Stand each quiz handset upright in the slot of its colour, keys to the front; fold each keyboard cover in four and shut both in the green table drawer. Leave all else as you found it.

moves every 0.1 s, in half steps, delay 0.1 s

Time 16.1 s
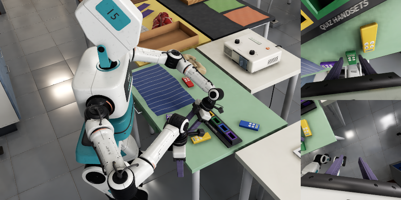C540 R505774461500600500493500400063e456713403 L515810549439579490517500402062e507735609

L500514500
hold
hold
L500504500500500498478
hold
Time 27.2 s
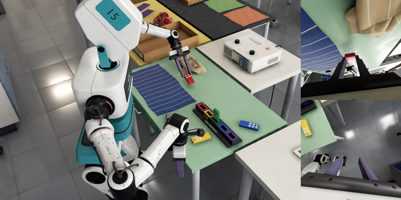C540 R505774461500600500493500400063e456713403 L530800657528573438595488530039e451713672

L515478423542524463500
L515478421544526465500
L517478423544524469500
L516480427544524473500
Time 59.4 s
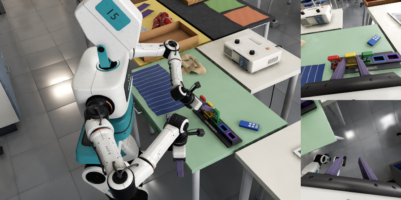C540 R505774461500600500494500400063e456713404 L551794574562571533547501412039e504729624

L504506494498502500500
L504504492
hold
hold
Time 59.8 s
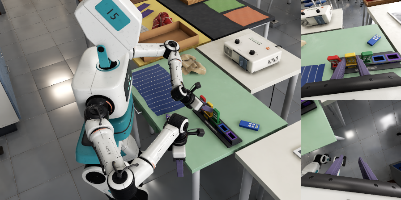C540 R505774461500600500494500400063e456712404 L551794573561571534547501412039e505729624

L500500500500500500500
hold
hold
hold
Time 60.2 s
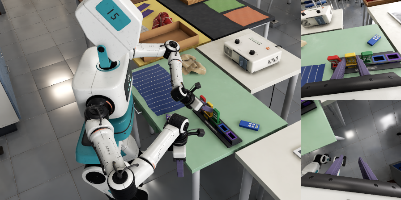C540 R505774461500600500493500400063e456713403 L551793573561571534547502412039e505729623

L502500498500500500513
hold
hold
hold
hold
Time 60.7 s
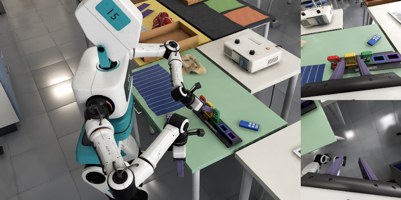C540 R505774461500600500493500400063e456712403 L551793573561571534547502412051e505729623

hold
hold
hold
hold
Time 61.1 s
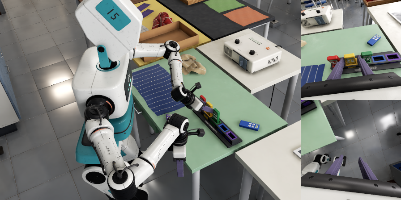C540 R505774461500600500493500400063e456712403 L552793573561571534547502412052e505729623

hold
L489478491496502500500
L477454479
L469450482494500500500
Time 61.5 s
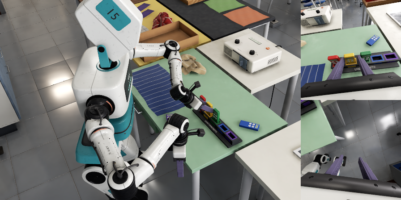C540 R505774461500600500494500400063e456713403 L550790572562572532546500411052e505729624

L463462490488496503505
L456486499470488504500e482500541
L450508501448482507510e460512571
L444522505439476512500e441520590
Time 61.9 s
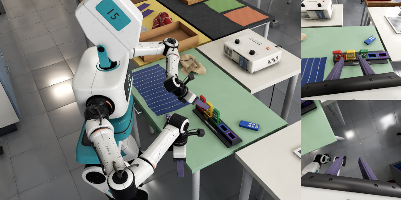C540 R505774461500600500494500400063e456712403 L541784570559578523551486415062e504727627

L442526507439474516500e430518594
L442526507441474520500e421510591
L442524507443474521500e413500589
L442524507443472525500e409490580
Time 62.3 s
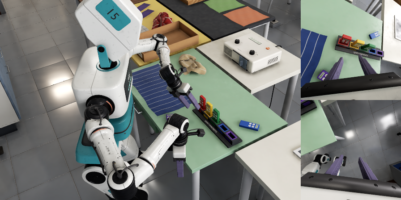C540 R505774461500600500494500400063e456712403 L529789571546589495569460440062e489731647

L442524509446472529500e406478572
L440524510448472533500
L438522508450472537500
L438520508454472541500
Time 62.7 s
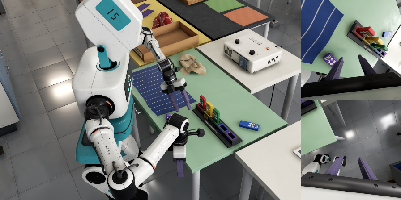C540 R505774461500600500493500400063e456713403 L515795573529590467589461474062e469727663

L440516508457474545500
L440516508459476549500
L446514509463476546500
L464510506478484529500
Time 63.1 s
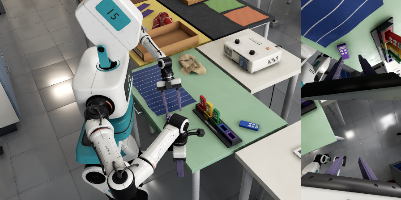C540 R505774461500600500493500400063e456713403 L502798575509582443600490501062e455719670

L482504503
L492502500498500502500
hold
hold
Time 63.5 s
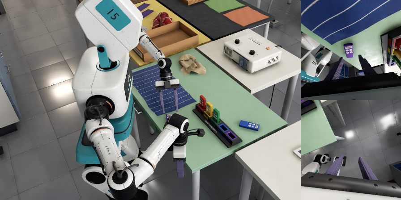C540 R505774461500600500493500400063e456713403 L499799576505578438600499507062e451717671

hold
hold
L500522500
L500544500
L500548500
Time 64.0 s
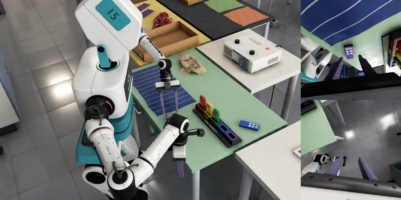C540 R505774461500600500493500400063e456713403 L499803576505578438600499506062e452718671

L500542500500500500490
L500532502
L500524500
L500512500
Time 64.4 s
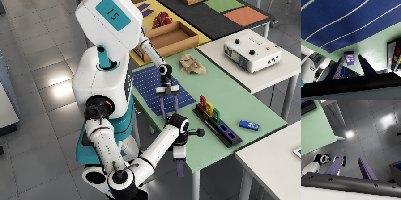C540 R505774461500600500494500400063e456713403 L499811576504578438600500506062e454723670

hold
L500500502500500500478
hold
hold
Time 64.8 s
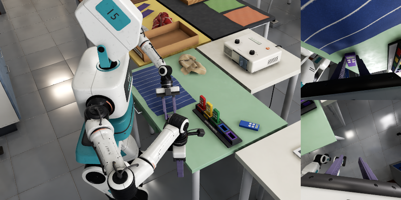C540 R505774461500600500493500400063e456713403 L499812576504578438600500506039e454723670

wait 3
R498500494 L504466496
R495502490 L511436487502502496500
R496502492 L532440474513508481500
L558458460524514466500
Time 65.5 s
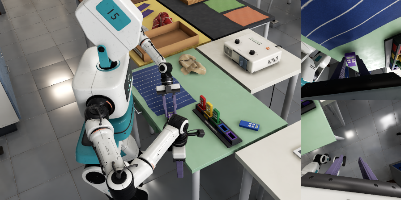C540 R504774460500600500493500400063e455712403 L500805575505578438600498506039e454721670

L579470451531520456500
R500500500 L589476449535522454500e593546450
L591478448539522454500e606542433
L591476448543524455500
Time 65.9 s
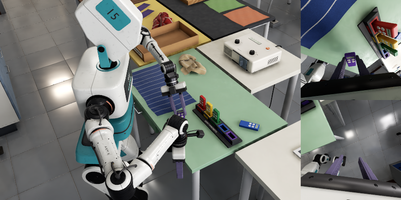C540 R504774460500600500494500400063e455712403 L515798565522586455595470488039e468729663

L589476449546524461500
L589476449548524463500
L587476449550524467500e597494382
L587474449552524471500e587478377
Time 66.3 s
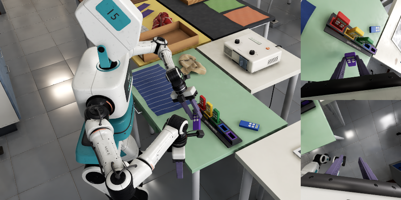C540 R504774460500600500494500400063e455712403 L535793554543588479578452459039e492735642

L585472449554524473500e572470371
L585472447557522477500e558466368
L585474449559520480500e544462363
L583474449559520484500e528460362
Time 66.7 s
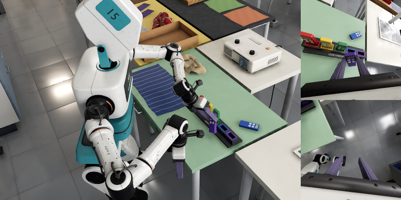C540 R504774460500600500493500400063e455712403 L554787542559581505559462428039e508729614

L581474449561518486500e511462357
L575478453558516491500
L548500469538510494500
L521526487
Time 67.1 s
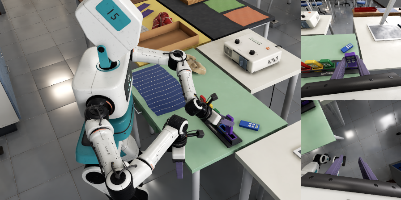C540 R504774460500600500493500400063e455713403 L572781531568566531546494411039e511721583

L506532500502502500500
L502520502
hold
hold
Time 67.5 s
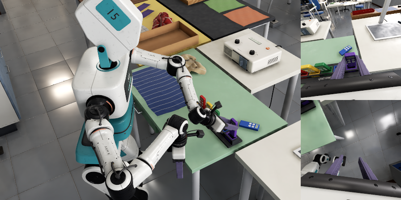C540 R504774460500600500494500400063e455713403 L574785530570563534544499410039e509724577

hold
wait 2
L498500502
L496502506
L496504506
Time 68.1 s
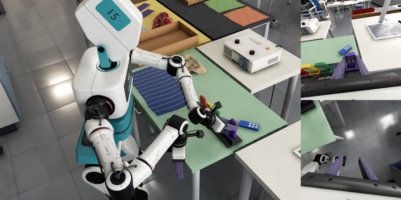C540 R504774460500600500493500400063e455713403 L574785530570563534544499410039e509724578

L498506504
L498506500
L500508500
L500510500
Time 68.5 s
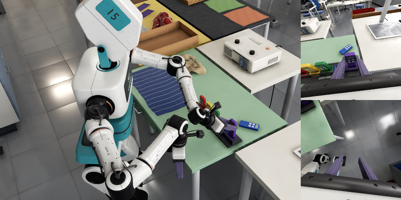C540 R504774460500600500493500400063e455713403 L574787531570563534544499410039e509724579

L500512500
L498512500
L498516498500502500500
L500518498
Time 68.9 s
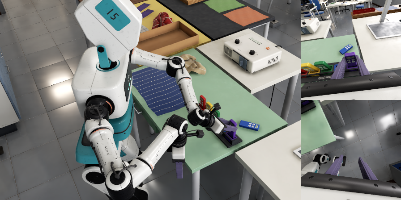C540 R504774460500600500493500400063e455712403 L574788531570562534545499410039e509726578

L504494500500500500500
hold
hold
hold
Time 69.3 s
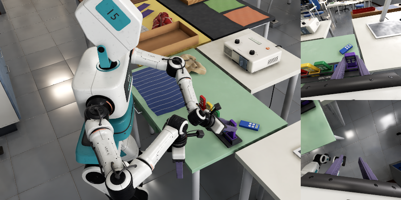C540 R504774460500600500493500400063e455713403 L574788531570563534544500410039e509726578

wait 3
L500502498
L500506498
L500508498
hold
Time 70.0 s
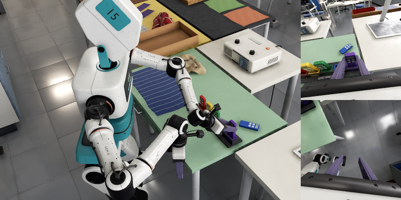C540 R504774460500600500494500400063e455713403 L574789531570563534544500410039e509726578

L502504498
L502506498
L500506498
L500504498
